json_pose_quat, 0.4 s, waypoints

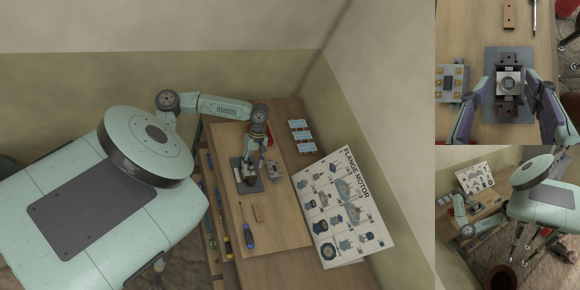R 629 -92 101, -22 -38 -90, -86 51 0, 56. Base. Camera -134 -335 1341, 48 27 -83, 71 -67 19
{"arm": {"position": [0.629, -0.092, 0.101], "rotation": [0.194, 0.484, -0.846, 0.113], "gripper": 0.056}, "base": [0.000, 0.000, 0.000]}

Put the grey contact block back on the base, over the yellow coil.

{"arm": {"position": [0.732, -0.157, 0.086], "rotation": [0.249, 0.474, -0.833, 0.140], "gripper": 0.076}}
